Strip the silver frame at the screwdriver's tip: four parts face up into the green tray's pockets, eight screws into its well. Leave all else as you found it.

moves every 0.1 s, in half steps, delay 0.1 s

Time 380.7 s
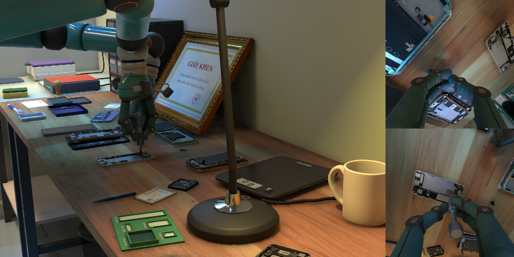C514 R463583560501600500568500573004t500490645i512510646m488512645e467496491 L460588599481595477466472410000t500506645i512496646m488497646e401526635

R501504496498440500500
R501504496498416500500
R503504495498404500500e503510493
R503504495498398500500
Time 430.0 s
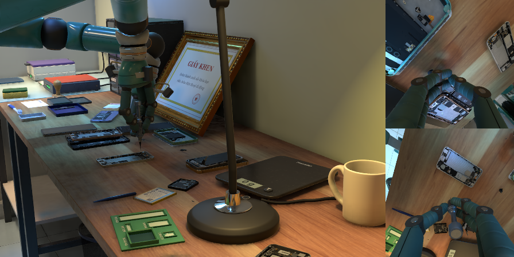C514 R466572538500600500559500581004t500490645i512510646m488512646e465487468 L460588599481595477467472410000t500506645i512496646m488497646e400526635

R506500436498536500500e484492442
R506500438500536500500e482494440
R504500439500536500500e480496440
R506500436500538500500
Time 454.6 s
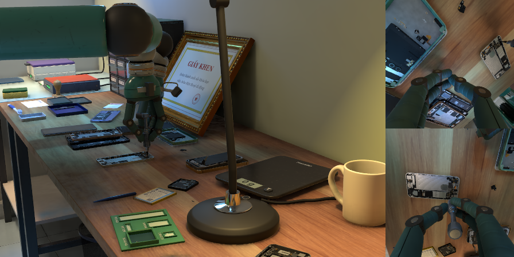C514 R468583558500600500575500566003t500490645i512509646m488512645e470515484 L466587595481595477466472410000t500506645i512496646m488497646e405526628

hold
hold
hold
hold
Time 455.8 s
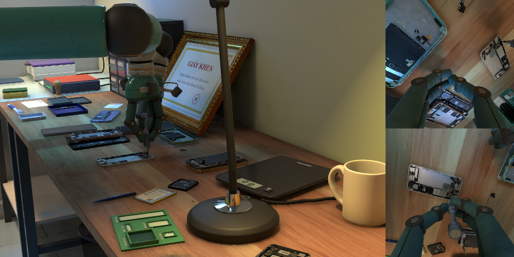C514 R468583558500600500572500569003t500490645i512509646m488512645e470515484 L466587595481595477466472410000t500506645i512496646m488497646e405526628

hold
R498498500t500516492i500492497m500485493
R498502500t500515493i500493498m500485494
R500504500
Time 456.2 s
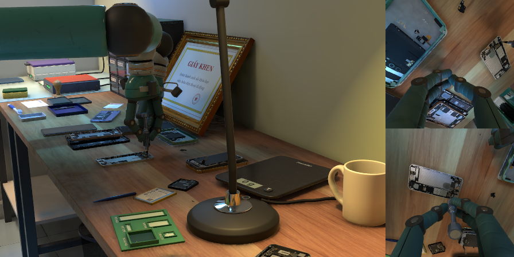C514 R468582558500600500572500569004t500490645i512510646m488512645e470515484 L466587595481595477466472410000t500506645i512496646m488497646e405526628

Ri500492497m500485494
R500504500
hold
Rt500516492i500491496m500484493
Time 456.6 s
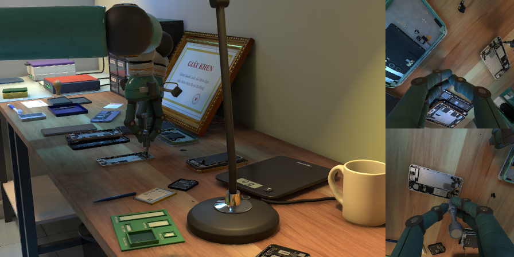C514 R468583558500600500572500569004t500490645i512510646m488512646e470515484 L466587595481595477466472410000t500506645i512496646m488497646e405526628

Rt500518491i500489495m500482492
Rt500520489i500488494m500481491
Rt500521488i500487494m500480490
R500502500m500480491
Rt500521489
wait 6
R500498500
R500494500
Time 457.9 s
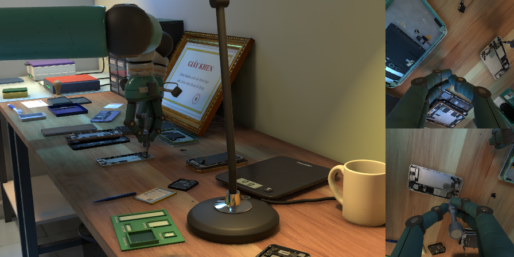C514 R468583558500600500572500569003t500491645i512510646m488512645e470516484 L466587595481595477466472410000t500506645i512496646m488497646e405526628

R500492500t500519491i500489496m500482492
Rt500514493i500493497m500485494
R500498502
R502500502t500515493i500492497
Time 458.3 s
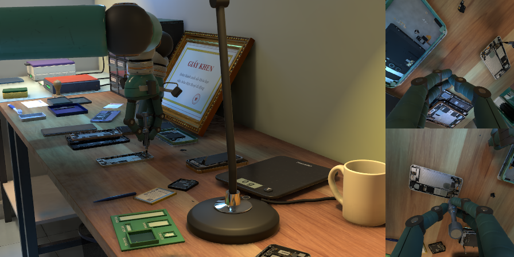C514 R467582558500600500572500569004t500490645i512510646m488512646e470515484 L466587595481595477466472410000t500506645i512496646m488497646e405526628

R502502502
R500504500
R498504500
R500504500
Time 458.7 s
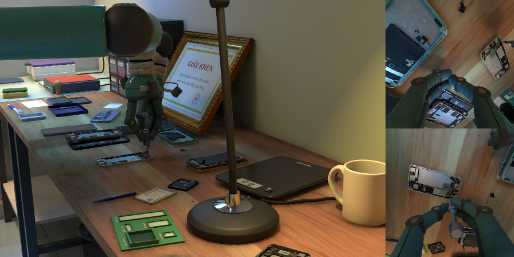C514 R468582558500600500572500569004t500490645i512510646m488513646e470515484 L466587595481595477467472410000t500506645i512496646m488497646e405526628

R500504500
R500504500
hold
Rt500517492i500490496m500483493
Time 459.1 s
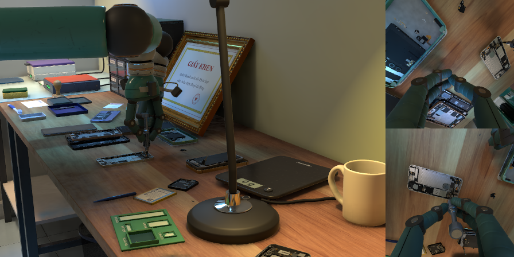C514 R468583558500600500572500569004t500490645i512510646m488513646e470516484 L466587595481595477466472410000t500506645i512496646m488497646e405526628

Rt500519490i500488495m500481492
Rt500521489i500487494m500480491
hold
hold
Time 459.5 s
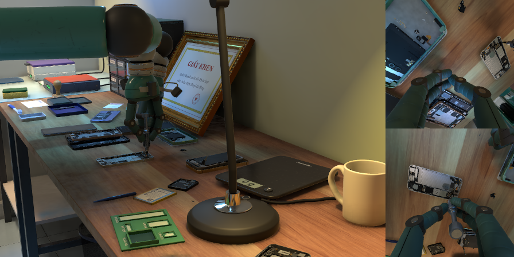C514 R468583558500600500572500569004t500490645i512510646m488512646e470516484 L466587595481595477467472410000t500506645i512496646m488497646e405526628

hold
hold
hold
hold
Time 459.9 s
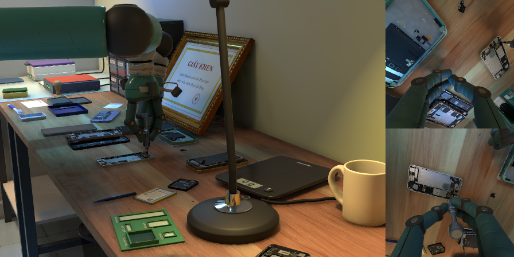C514 R468583558500600500572500569003t500490645i512510646m488512646e470516484 L466587595481595477466472410000t500506645i512496646m488497646e405526628

hold
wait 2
R500504498498468500500
R500504498498436500500
R500504498500414500500e500496500
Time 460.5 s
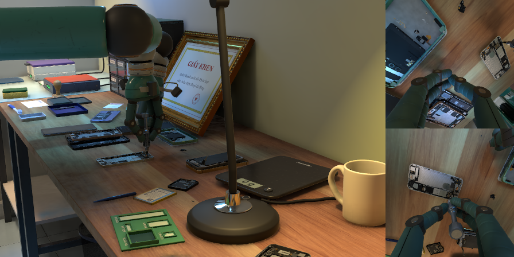C514 R468583558500600500566500575003t500490645i512510646m488512646e470516484 L466587595481595477466472410000t500506645i512496646m488497646e405526628

R500504498500402500500
R501504496498396500500
R501504496498394502500
R504504497500396502500e500498500
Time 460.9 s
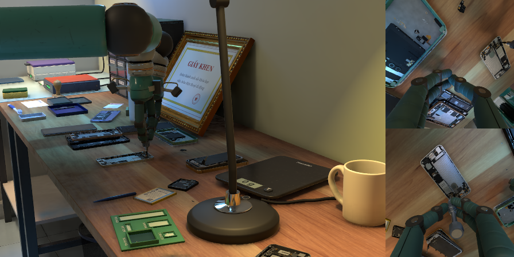C514 R468583558501600500504500600003t500490645i512510646m488512646e470515484 L466587595481595477466472410000t500506645i512496646m488497646e405526628

R504504497500394500500
R502504498500394500500
R502504498498400500500
R502504500498438500500
